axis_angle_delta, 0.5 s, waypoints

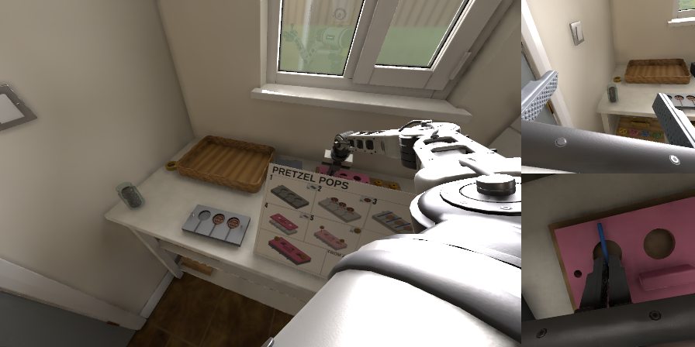R 402 -667 41, 16 -23 -96, -82 -58 0, 4. L 339 423 423, 77 -63 -7, -61 -71 -35, 110. Base. Head -36 42. Camera 108 -49 575, 60 -44 -67, -59 -81 0

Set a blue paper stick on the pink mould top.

right position: 0.0 0.0 0.0; rotation: -0.20 0.12 -0.97 0.4; gripper: 1.8
left position: 0.0 0.1 0.0; rotation: -0.61 0.79 -0.03 0.1
base: 0.0 0.0 0.0
head: 0.1 0.0
